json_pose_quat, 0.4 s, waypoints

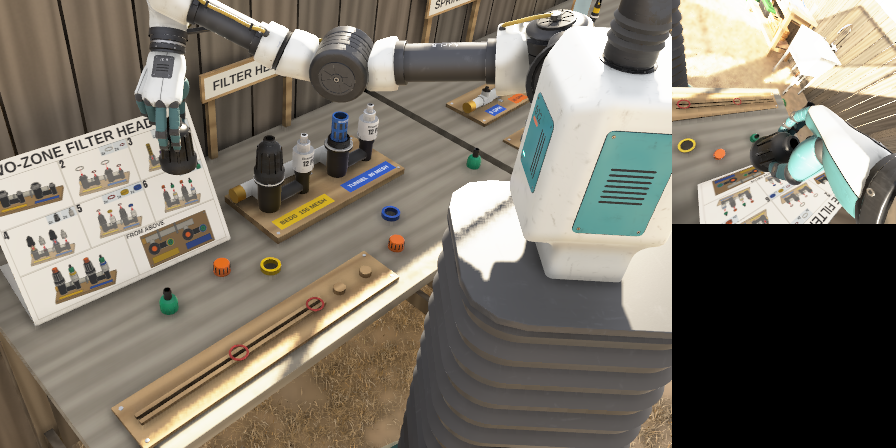R 612 -251 321, -1 0 -100, 4 100 0, 47, tips 15 16 124, 24 78 125, 6 78 125, -10 43 56, -22 42 50. Base. Camera 356 752 987, -3 -76 -65, -100 -2 6
{"arm": {"position": [0.612, -0.251, 0.321], "rotation": [0.003, -0.019, -1.000, -0.001], "gripper": 0.047, "thumb": [0.015, 0.016, 0.124], "index": [0.024, 0.078, 0.125], "middle": [0.006, 0.078, 0.125], "ring": [-0.010, 0.043, 0.056], "little": [-0.022, 0.042, 0.050]}, "base": [0.000, 0.000, 0.000]}

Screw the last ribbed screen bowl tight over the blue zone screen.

{"arm": {"position": [0.613, -0.249, 0.322], "gripper": 0.032, "thumb": [0.018, 0.046, 0.116], "index": [0.022, 0.062, 0.123], "middle": [0.005, 0.062, 0.121], "ring": [-0.011, 0.043, 0.056], "little": [-0.021, 0.041, 0.051]}, "base": [-0.031, -0.038, -0.230]}
